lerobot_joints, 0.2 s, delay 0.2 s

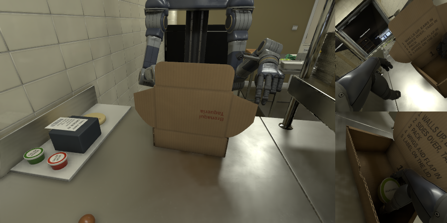R joints 8 29 -34 81 21 -69 -8, 549 -31 24, 0 0 -100, 83 56 0, 94, tips 15 -8 124, 23 101 126, 6 101 125, -10 40 66, -22 39 59. L joints 20 14 -2 115 28 -72 -24, 527 242 166, 41 -9 -91, -89 19 -42, 72, tips 15 -4 125, 24 -90 125, 6 -90 125, -10 -40 66, -21 -39 60. Torso joints 690. Base. Camera 1102 37 404, -87 -16 -46, -18 98 0
{"right_j1.pos": 8.3, "right_j2.pos": 29.4, "right_j3.pos": -33.8, "right_j4.pos": 81.4, "right_j5.pos": 21.4, "right_j6.pos": -68.8, "right_j7.pos": -8.0, "right_grip.pos": 98, "right_thumb_x.pos": 15.1, "right_thumb_y.pos": -7.6, "right_thumb_z.pos": 124.3, "right_index_x.pos": 23.4, "right_index_y.pos": 101.2, "right_index_z.pos": 125.8, "right_middle_x.pos": 6.3, "right_middle_y.pos": 101.2, "right_middle_z.pos": 125.3, "right_ring_x.pos": -9.9, "right_ring_y.pos": 40.1, "right_ring_z.pos": 65.9, "right_little_x.pos": -21.6, "right_little_y.pos": 39.5, "right_little_z.pos": 59.3, "left_j1.pos": 20.2, "left_j2.pos": 14.2, "left_j3.pos": -2.2, "left_j4.pos": 114.5, "left_j5.pos": 27.9, "left_j6.pos": -72.3, "left_j7.pos": -23.9, "left_grip.pos": 75, "left_thumb_x.pos": 14.7, "left_thumb_y.pos": -3.5, "left_thumb_z.pos": 124.5, "left_index_x.pos": 24.0, "left_index_y.pos": -90.3, "left_index_z.pos": 125.0, "left_middle_x.pos": 5.9, "left_middle_y.pos": -89.9, "left_middle_z.pos": 125.1, "left_ring_x.pos": -9.9, "left_ring_y.pos": -40.2, "left_ring_z.pos": 66.5, "left_little_x.pos": -21.4, "left_little_y.pos": -38.8, "left_little_z.pos": 59.7, "t1.pos": 689.8, "forward.pos": 0.0, "left.pos": 0.0, "turn_left.pos": 0.0}

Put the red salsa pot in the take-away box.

{"right_j1.pos": 7.8, "right_j2.pos": 32.8, "right_j3.pos": -32.8, "right_j4.pos": 85.4, "right_j5.pos": 22.4, "right_j6.pos": -75.6, "right_j7.pos": -6.0, "right_grip.pos": 97, "right_thumb_x.pos": 15.2, "right_thumb_y.pos": -7.5, "right_thumb_z.pos": 124.3, "right_index_x.pos": 23.2, "right_index_y.pos": 102.0, "right_index_z.pos": 125.4, "right_middle_x.pos": 6.2, "right_middle_y.pos": 101.2, "right_middle_z.pos": 125.3, "right_ring_x.pos": -9.9, "right_ring_y.pos": 40.0, "right_ring_z.pos": 65.9, "right_little_x.pos": -21.3, "right_little_y.pos": 39.5, "right_little_z.pos": 59.0, "left_j1.pos": 20.2, "left_j2.pos": 14.2, "left_j3.pos": -2.2, "left_j4.pos": 114.5, "left_j5.pos": 28.0, "left_j6.pos": -72.3, "left_j7.pos": -23.9, "left_grip.pos": 74, "left_thumb_x.pos": 14.8, "left_thumb_y.pos": -3.6, "left_thumb_z.pos": 124.5, "left_index_x.pos": 24.0, "left_index_y.pos": -90.5, "left_index_z.pos": 125.0, "left_middle_x.pos": 5.9, "left_middle_y.pos": -89.6, "left_middle_z.pos": 125.1, "left_ring_x.pos": -10.0, "left_ring_y.pos": -40.3, "left_ring_z.pos": 67.1, "left_little_x.pos": -21.2, "left_little_y.pos": -38.7, "left_little_z.pos": 59.8, "t1.pos": 689.8, "forward.pos": 0.0, "left.pos": 0.0, "turn_left.pos": 0.0}
